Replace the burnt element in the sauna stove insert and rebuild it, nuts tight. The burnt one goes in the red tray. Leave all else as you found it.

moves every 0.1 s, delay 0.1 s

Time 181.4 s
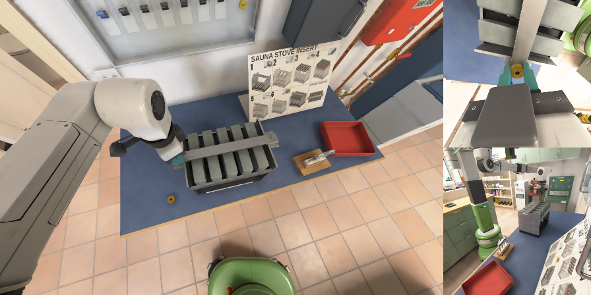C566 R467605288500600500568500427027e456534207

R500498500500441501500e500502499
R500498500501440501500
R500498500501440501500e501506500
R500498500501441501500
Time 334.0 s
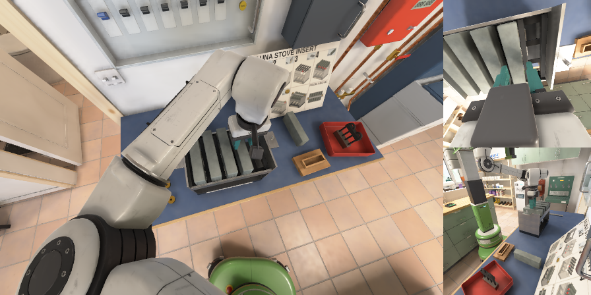C566 R518604301501600500597499523039e465551237

R542489525500499501500
R545496528
R546502528
R546504528e532501541
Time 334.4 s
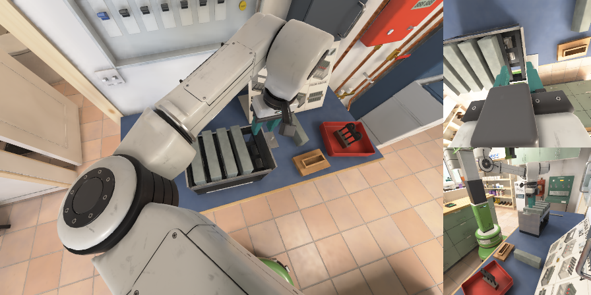C566 R533599311500600500597500524039e474548255

R546506527e533499538
R546507527501499499500
R545510527
R544513526
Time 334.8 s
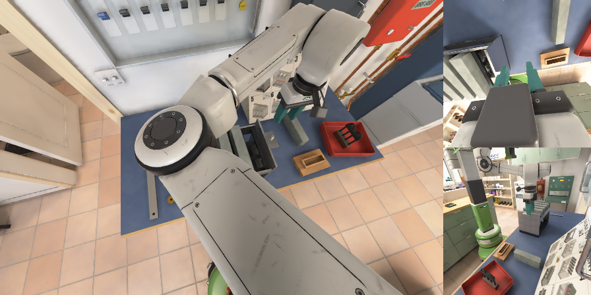C566 R553601323500600500597500525039e489548273

R543518526
R542522525e541505523
R539527523500499500500
R535532522
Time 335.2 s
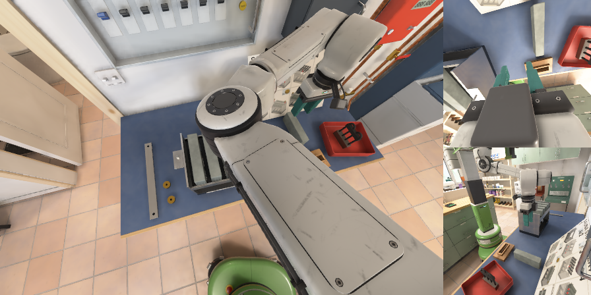C566 R572609334500600499597500525039e507551284

R530538519
R525543516
R518545511e527517501
R510545507501499500500e520516498
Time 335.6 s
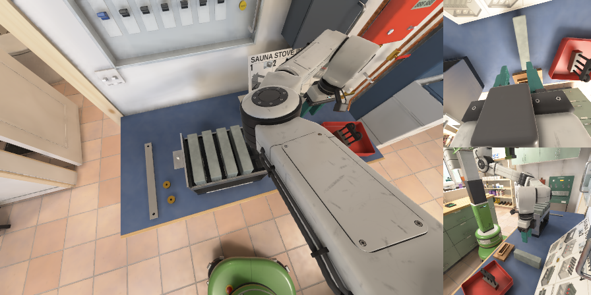C566 R585625343500600499597501526039e524557289

R504537504
R502526502
R500513501
R499505500
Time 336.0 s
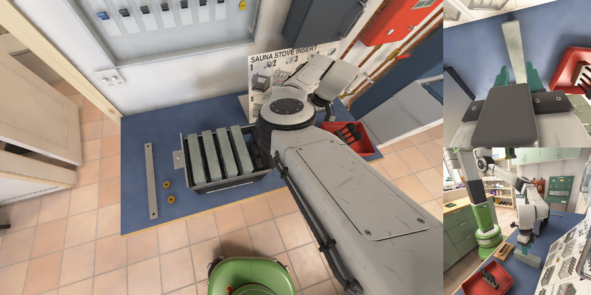C566 R589640345500600499596501527039e532563289

hold
hold
hold
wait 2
R500510500
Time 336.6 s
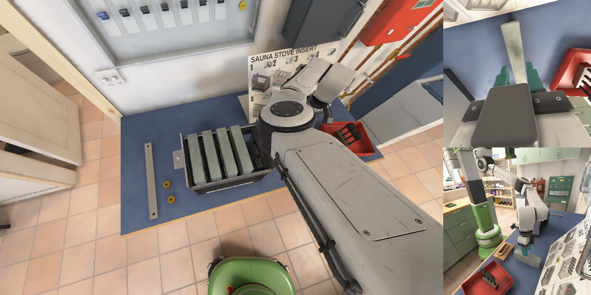C566 R588642345500600500596500527039e532563288

R500520500
R501523499
R501519499
R500514500
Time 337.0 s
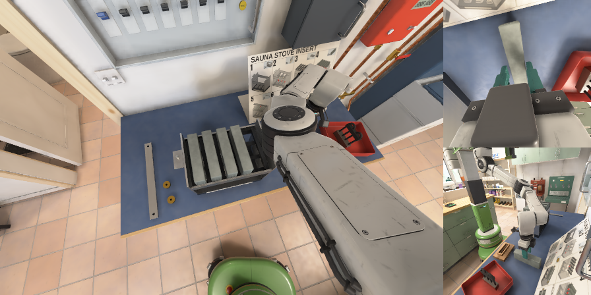C566 R589648345500600499596500527039e534566287

R500508500
R500504500
hold
hold
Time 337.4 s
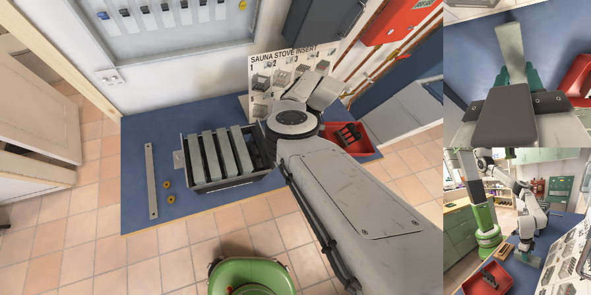C566 R588653345500600500596500527039e536568287

R500499499500500500483
hold
hold
hold
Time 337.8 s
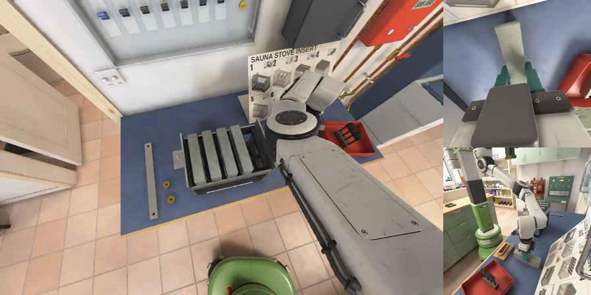C566 R589653344500600500596500527034e536568287

hold
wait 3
R500489500
R500477500e490489503
R501463501e486483505
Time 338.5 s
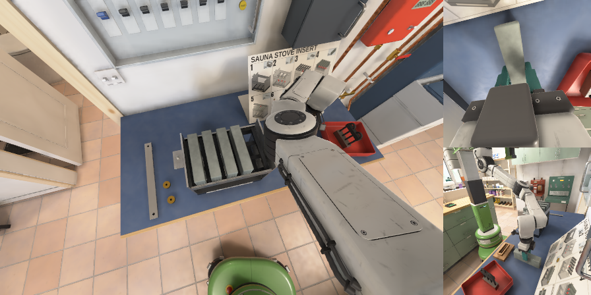C566 R588651344499600500596501527034e535568287

R500454500e485480506
R499448500e483478506
R497444499e482476506
R493444496500501500500e480477504
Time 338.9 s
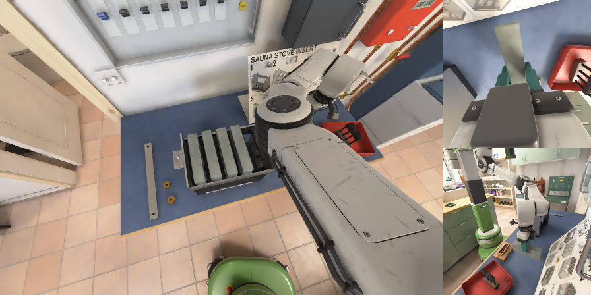C566 R588632344500600500596501527034e529561289

R490444493e477476502
R484447489e473478499
R478450485e469481495
R472456481e465483491
